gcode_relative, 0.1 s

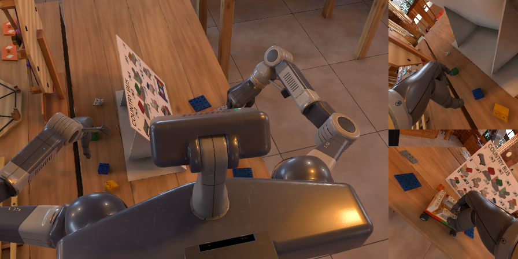R 546 -229 100, 7 8 -99, -26 96 5, 3, tips 15 33 124, 16 58 125, 7 43 72, -10 40 64, -21 39 58. L 523 258 112, 0 0 -100, -98 18 0, 48, tips 15 -3 124, 15 -90 125, 6 -43 74, -10 -40 66, -21 -39 59. Base. Camera -319 101 1129, 63 -13 -77, -21 -98 0

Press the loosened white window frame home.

T1 G91 G1 X0.1 Y0.6 Z-1.3 A0.0 B0.0 C0.0 S0.0
T1 M100 (middle) 0.0 0.2 -1.4
T1 M100 (ring) 0.0 0.0 -1.8
T1 M100 (little) 0.3 0.5 -1.3
T2 G91 G1 X0.0 Y0.0 Z0.0 A0.0 B0.0 C0.0 S48.8
